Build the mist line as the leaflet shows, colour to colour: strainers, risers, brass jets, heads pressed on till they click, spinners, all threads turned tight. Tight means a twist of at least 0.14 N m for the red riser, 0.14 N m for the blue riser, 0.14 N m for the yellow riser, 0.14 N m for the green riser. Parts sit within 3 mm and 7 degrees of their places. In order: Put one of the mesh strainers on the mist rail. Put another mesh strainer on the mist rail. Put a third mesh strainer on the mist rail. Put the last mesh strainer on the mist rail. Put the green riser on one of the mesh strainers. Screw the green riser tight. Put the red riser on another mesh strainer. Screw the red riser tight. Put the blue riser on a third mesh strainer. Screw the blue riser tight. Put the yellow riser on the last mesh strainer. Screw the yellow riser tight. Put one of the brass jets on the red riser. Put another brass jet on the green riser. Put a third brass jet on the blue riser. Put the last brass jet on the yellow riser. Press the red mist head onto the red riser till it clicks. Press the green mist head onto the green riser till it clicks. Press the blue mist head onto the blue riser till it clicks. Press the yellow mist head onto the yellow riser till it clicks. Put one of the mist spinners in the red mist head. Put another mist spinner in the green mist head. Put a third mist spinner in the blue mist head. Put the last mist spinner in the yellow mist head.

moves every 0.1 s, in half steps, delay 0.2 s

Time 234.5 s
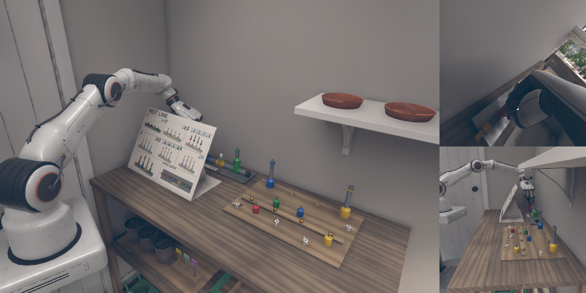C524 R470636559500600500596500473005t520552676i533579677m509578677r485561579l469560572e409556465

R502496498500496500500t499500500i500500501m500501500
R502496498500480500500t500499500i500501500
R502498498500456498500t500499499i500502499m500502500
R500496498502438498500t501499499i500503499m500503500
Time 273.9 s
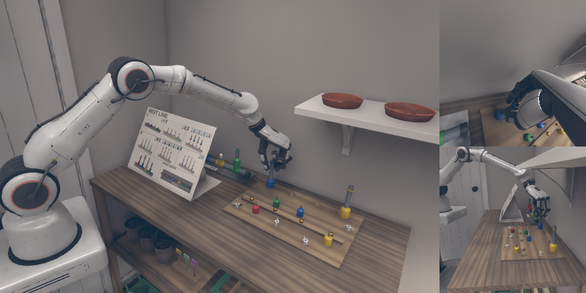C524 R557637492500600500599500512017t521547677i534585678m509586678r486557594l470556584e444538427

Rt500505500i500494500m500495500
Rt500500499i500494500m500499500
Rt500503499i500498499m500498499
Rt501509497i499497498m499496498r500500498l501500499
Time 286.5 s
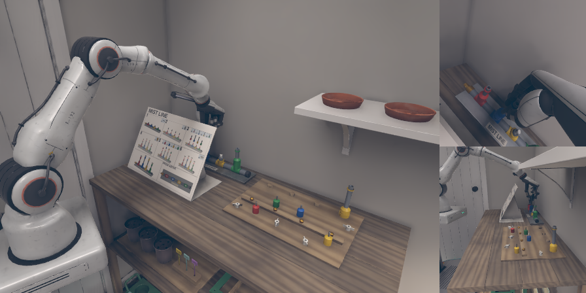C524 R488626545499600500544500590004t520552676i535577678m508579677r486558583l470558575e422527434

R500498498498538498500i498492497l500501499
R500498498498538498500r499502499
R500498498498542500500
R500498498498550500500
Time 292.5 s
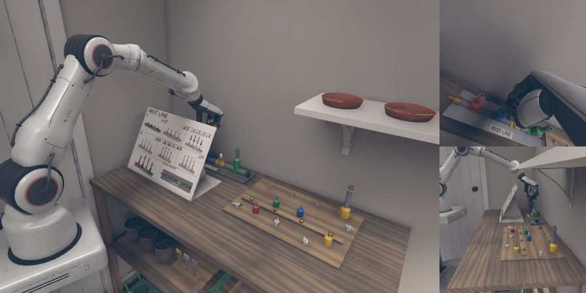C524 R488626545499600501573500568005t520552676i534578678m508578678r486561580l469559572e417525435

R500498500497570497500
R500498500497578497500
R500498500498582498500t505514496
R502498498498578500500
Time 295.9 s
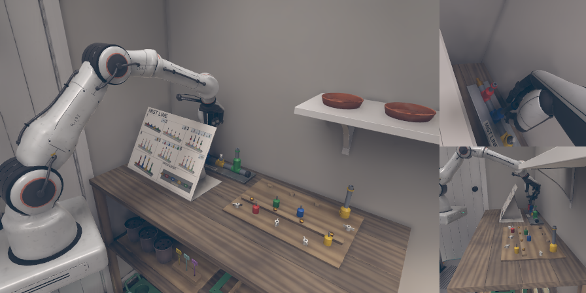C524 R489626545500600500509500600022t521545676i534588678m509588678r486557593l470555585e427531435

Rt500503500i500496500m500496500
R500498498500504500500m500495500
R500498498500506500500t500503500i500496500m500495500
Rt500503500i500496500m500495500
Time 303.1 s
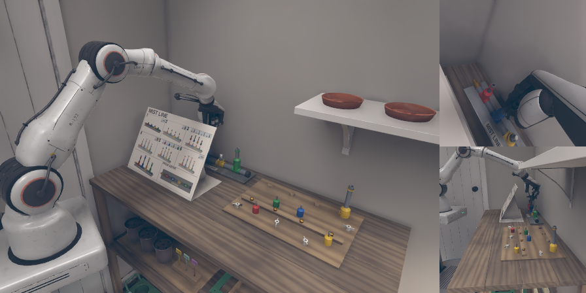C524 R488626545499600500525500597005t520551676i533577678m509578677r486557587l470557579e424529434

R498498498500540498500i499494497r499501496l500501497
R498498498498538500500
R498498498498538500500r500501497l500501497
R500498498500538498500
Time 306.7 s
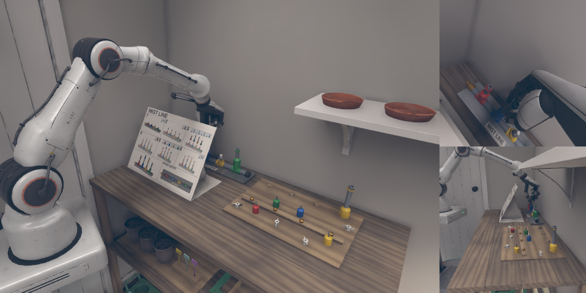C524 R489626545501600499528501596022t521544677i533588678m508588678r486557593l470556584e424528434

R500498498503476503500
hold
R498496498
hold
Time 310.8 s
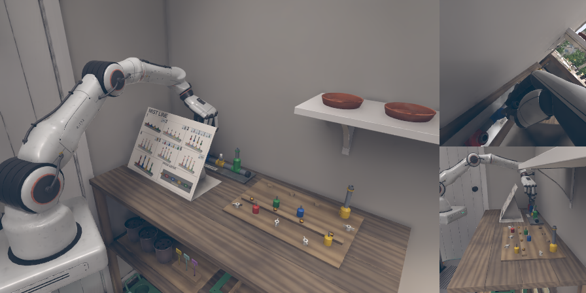C524 R488626546501600500596500471005t521552676i533578678m509578678r486560579l469559572e415544455

R499496496500424500500t500498500i500502500m500503500
R499496496502420500500t500497500i500503500m500504501
R499496496504422501500t500494500i500507500m501510500r500500505l500499502
R499496496504430501500t500496500r500499505l501497508
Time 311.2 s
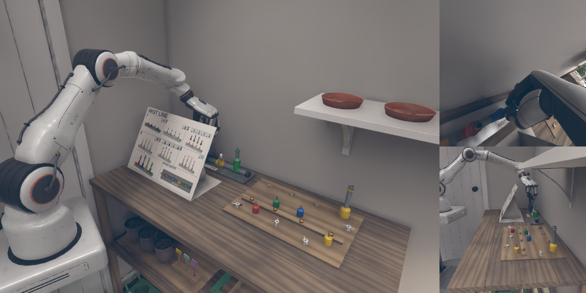C524 R488626546500600499600500509010t521549677i533581678m508580678r486559580l469559572e414534447

R499496496502438500500m501504499r500498510l501498505
R501496494502446500500l502497505
R503496497504452501500m500499500r500499506l501498504
R503496497503458503500
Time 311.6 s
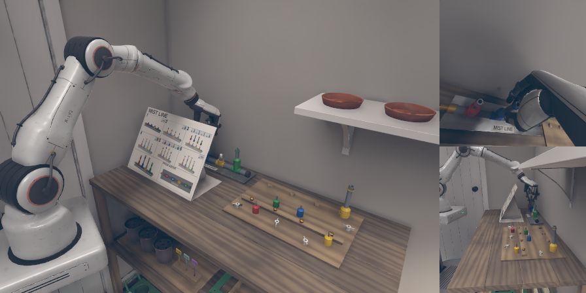C524 R488626546500600499580501560023t521545676i533587678m509589678r486558586l469556578e416526437

R501496496502462502500r500500503l500500502
R501496496502462502500l500500502
R501498496502460502500l500501502
R500498498502460502500
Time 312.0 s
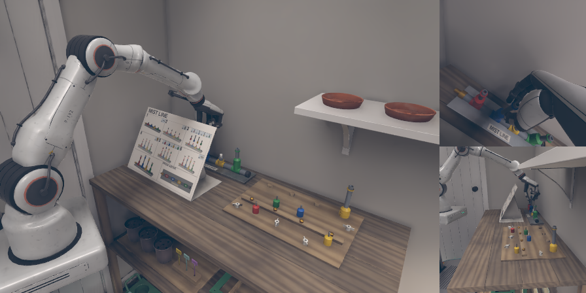C524 R488626545501600499553501585022t521544676i533588678m509588678r486557593l470555582e420526434

R498500498502456502500
R500498498502454502500
R500496498502460502500
R498496498502478502500
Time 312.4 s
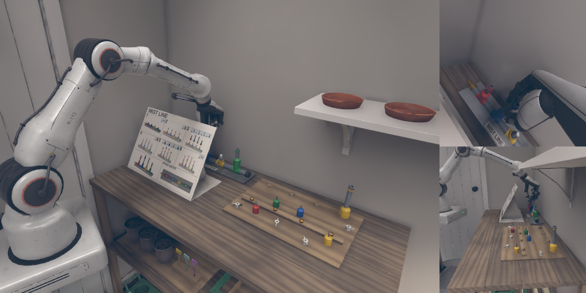C524 R488626545501600499527501596022t521544676i533588678m509588678r486557594l469555584e424528434

hold
R498498498502500502500
R498498498502500502500
hold
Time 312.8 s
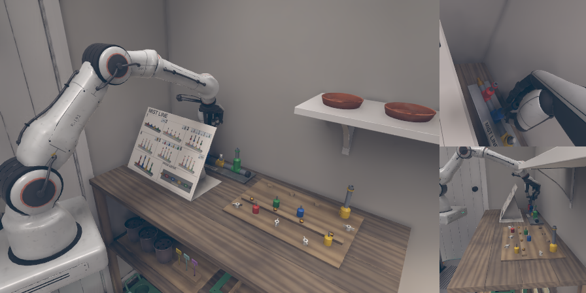C524 R488626545500600499509501600022t521544676i533588678m509588678r486557594l469555584e427531435

hold
R500496498500502500500t500504500i500496500m500496500
R500498498500504500500t500505500m500495500
R498498498500504500500i500495500m500495500
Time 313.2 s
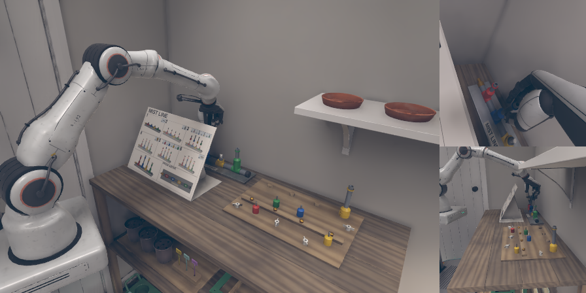C524 R488626545500600500509500600022t521544676i533588678m509588678r486557594l469555584e427531435

R499498496500504500500t500504500i500495500m500495500
R501496496500504500500t500504500i500495500m500495500
R500496498500506500500t500504500i500495500m500495500
R498498498t500499500i500497500m500499500
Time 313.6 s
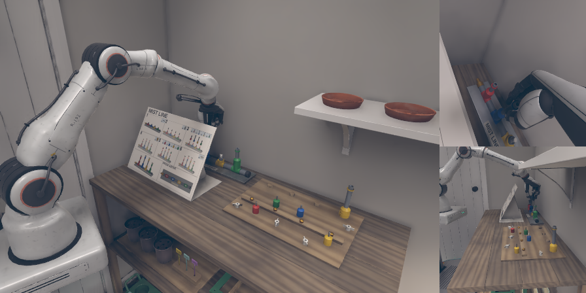C524 R488626545500600500512500599010t521550677i533581678m509581678r486557594l469555584e427530435

R498498498500504500500t501506498i499498499m500498498r500500499
R498498498500506500500t501513496i499496498m499495497r500500496l501501497
Rt502517495i499494498m499493497l501501496
R498498498500504500500t502515495i499494498r500500496
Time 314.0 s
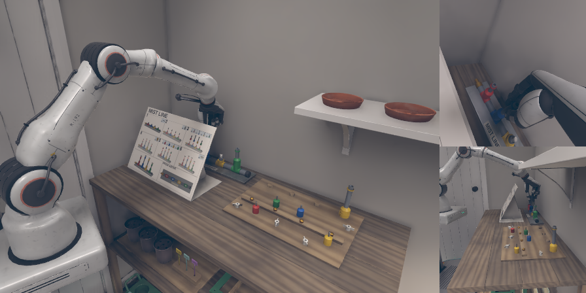C524 R488626545499600500515501599008t521550677i534579678m509580678r486557594l469555584e426530435

R500498498500508500500t502515495m500493497r500500496l501501497
R500498498500522500500r500500496l501501497
R500498498500536498500r500501496l500501497
R500498498500542498500r500501496l500501497
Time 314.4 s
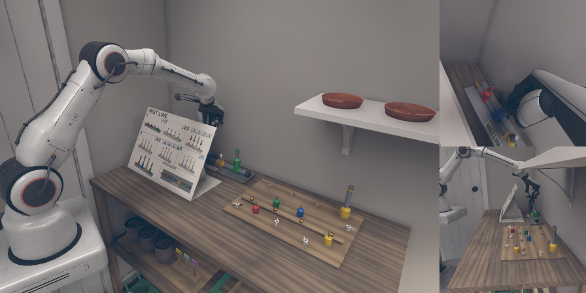C524 R488626545499600499522501598005t521552676i534578678m509579678r486557588l470557579e425529435

R500498498500542498500
R500498498500538498500r499501496l500501497
R498498498498538498500
R500498498498538500500
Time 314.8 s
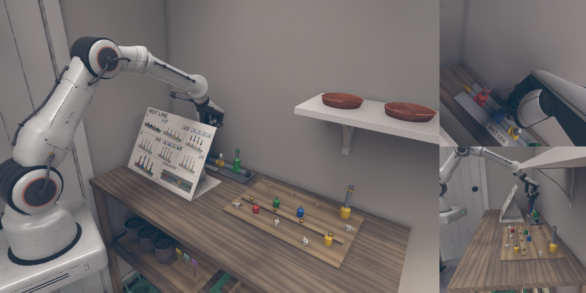C524 R488626545499600500547500588005t521552676i534578678m509579678r487558584l470558576e421526434

R500498498498540500500r500502498l500501498
R500498498498544498500
R498498498498550498500
R500498498498560498500t503515496r499502499
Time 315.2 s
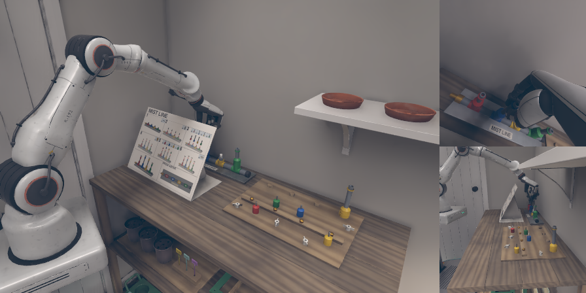C524 R488626545499600500570501571005t521552676i534578678m509579678r486559581l469559573e417526435

R500498498498572498500
R500498498498578498500
R502498500498580500500
R502498498498576500500
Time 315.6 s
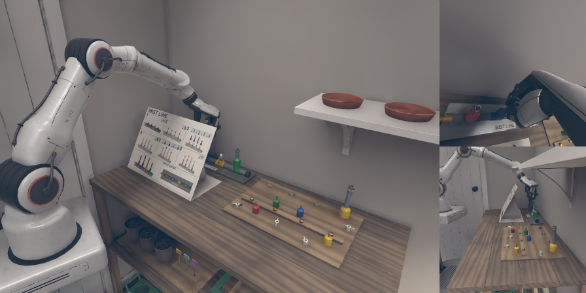C524 R488626546499600501597500526005t521552676i534578678m509579678r485561579l469560572e414531444

R502498498498568500500
R500498498496544499500
R500498498496518499500
hold
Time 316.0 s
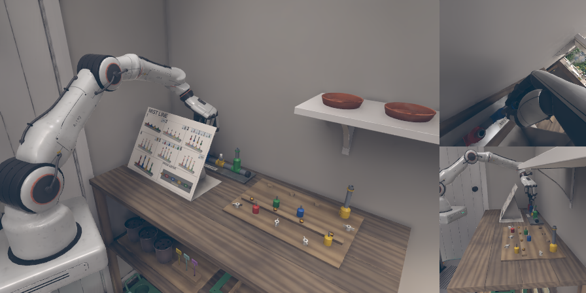C524 R488626546500600501597501477005t520552677i534578678m509579678r485561579l469560572e415541453

hold
R501498496500496500500t503512496m500494498
R503498497500490500500t501505498i499498499m500498499
R503498497500468500500t500499500i500501500m500501500
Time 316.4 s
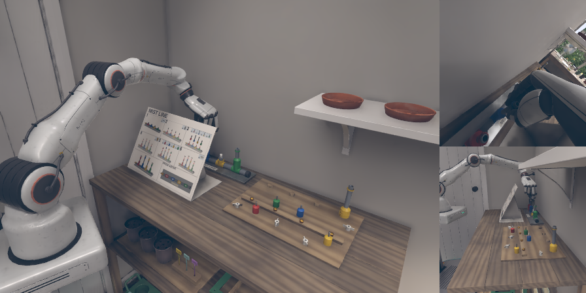C524 R488626546500600500595500470005t520552677i534578678m509579678r485561579l469560572e415545456

R501498496500442500500
R499498496502424500500t500499500i500502500m500503500
R499498496502418500500t499499500i500503500m500503500
R499496494502422500500t499497500i500505500m500505500r500500501l500500501
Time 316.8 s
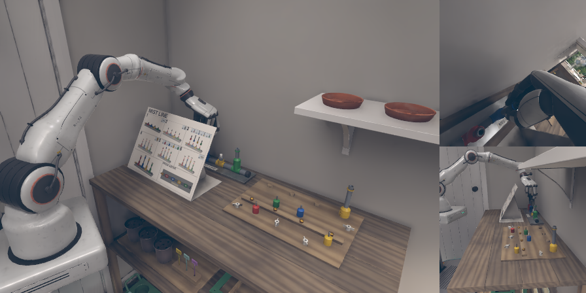C524 R488626546500600499600500501009t521550677i534579678m509580678r485561579l469560572e414534447

R499496496504428501500t500494499i500508500m500507500r500499502l500499502
R499496496504438501500t500496499m500505500r500497509l501497507
R499496496504446501500t501498500r500498506l502497509
R501494496504452501500r500498509l501499505
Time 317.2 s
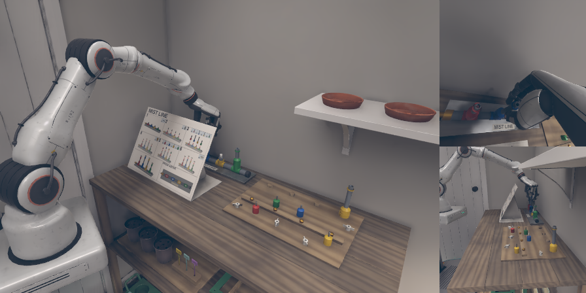C524 R488627546500600498583501555020t521545676i533586678m509587678r486560581l468559574e416527437

R503496497504456501500r500499507l500500502
R503496497504460501500t500501500r500498504l500500502
R501496496502462502500r500500502
R499498496502462502500r500500501l501500502
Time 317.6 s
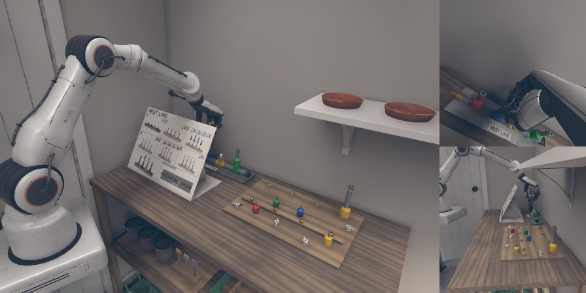C524 R488626545500600499562501579023t521544677i533588678m509588678r486557591l469557581e418526435

R498498498502460502500
R498498498502456502500l501499501
R500496498502452502500l500499501
R500498498502458502500l500499501
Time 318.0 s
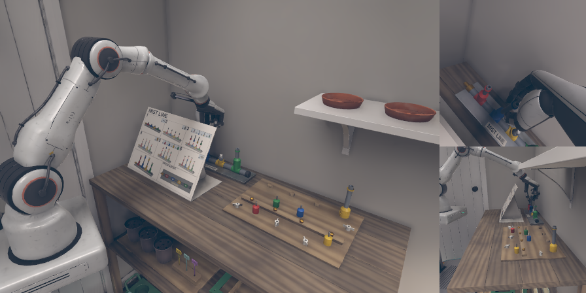C524 R488626545500600499532501595022t521545677i533588678m509588678r486557594l470557583e424528434

R500498498502478502500
R498498498502494502500l501500501
hold
hold
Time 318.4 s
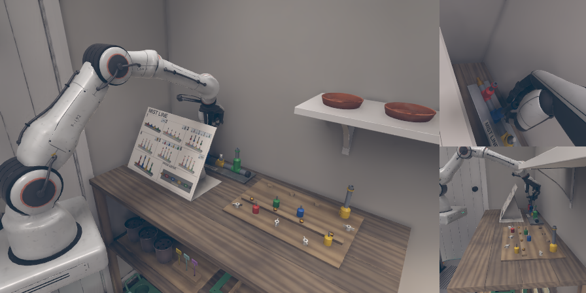C524 R489626545500600499509501600022t521545677i533588678m509588678r486557594l469555584e427531436

R498498498500502500500t500504500i500497500m500496500
R498498498500504500500t500505500i500496500
R498496498500504500500i500496500m500495500
R501496496500504500500t500504500i500496500m500495500
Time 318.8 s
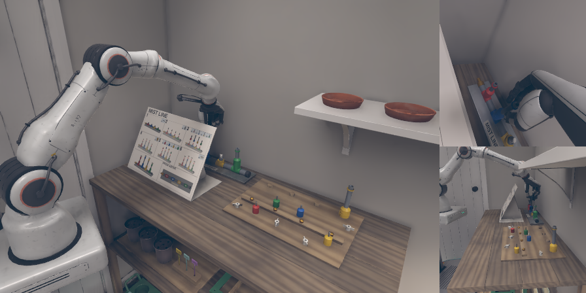C524 R488626545500600499510501600018t521547677i534586678m509586678r486557594l470556585e427531436

R501498496502504500500t500504500i500496500m500495500
R498498498502506500500t500504500i500496500m500495500
R498498498500506500500t500499500i500496500m500499500
R498498498500504500500t500504499i500499500m500499499
